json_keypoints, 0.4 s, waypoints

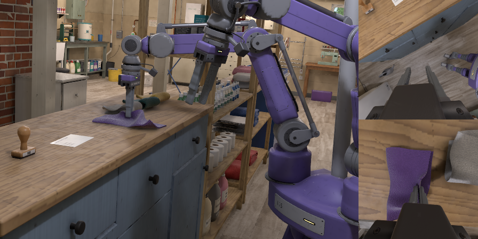R 475 -450 1061, -1 0 -100, -70 -71 1, 3. L 516 94 1208, 15 -19 -97, -92 -38 -7, 40. Camera 1070 1073 1381, -45 -87 -20, -89 45 8
{"right": {"points": [476.4, -449.7, 1181.5, 483.2, -441.6, 1061.4, 467.0, -458.1, 1061.6]}, "left": {"points": [498.1, 117.1, 1324.5, 488.2, 82.5, 1206.1, 543.6, 105.3, 1210.1]}}

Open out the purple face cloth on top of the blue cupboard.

{"right": {"points": [530.3, -395.2, 1194.7, 500.0, -424.9, 1081.9, 486.5, -438.6, 1091.2]}, "left": {"points": [498.4, 117.3, 1324.3, 488.5, 82.6, 1206.0, 543.8, 105.5, 1209.9]}}
